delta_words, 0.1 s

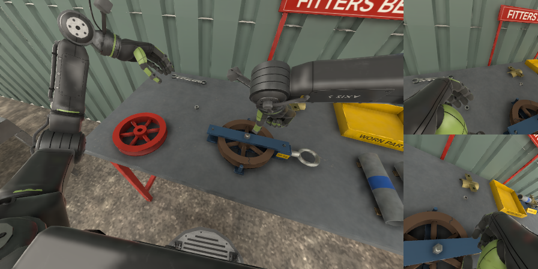R 195 346 319, -1 100 -1, 78 1 62, 18, tips 17 24 107, 17 70 107, 6 43 74, -10 40 66, -21 39 60. L -123 242 461, 63 74 -24, -35 0 -94, 58, tips 15 -10 124, 21 -83 125, 4 -83 125, -12 -84 122, -27 -86 109. Base. Head 10 50. Camera 484, 0 77 64, 100 0 0

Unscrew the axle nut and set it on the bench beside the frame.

R left 1 tipaway 0 open 1t501500500i500500500m500500500r500500500l500501499 L left 1 tipaway 0 close 1t500500500i500500500m500500500r500500500 B515500531
